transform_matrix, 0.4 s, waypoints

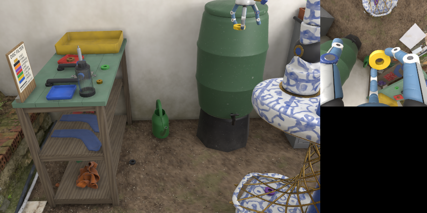R 385 -132 1137, 0 -1 -100, 63 78 -1, 89, tips 0 -82 147, 33 18 147, -32 19 146. Base. Camera -119 1171 1528, 52 -67 -53, -80 -60 -3
matrix: -0.776 0.630 0.000 0.385 0.630 0.776 -0.010 -0.132 -0.006 -0.008 -1.000 1.137; gripper: 0.089; thumb: 0.000 -0.082 0.147; index: 0.033 0.018 0.147; middle: -0.032 0.019 0.146
base: 0.000 0.000 0.000

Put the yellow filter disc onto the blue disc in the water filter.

matrix: -0.776 0.630 -0.001 0.385 0.630 0.776 -0.010 -0.132 -0.006 -0.008 -1.000 1.137; gripper: 0.074; index: 0.028 0.018 0.147; middle: -0.027 0.019 0.145
base: 0.039 -0.009 0.036
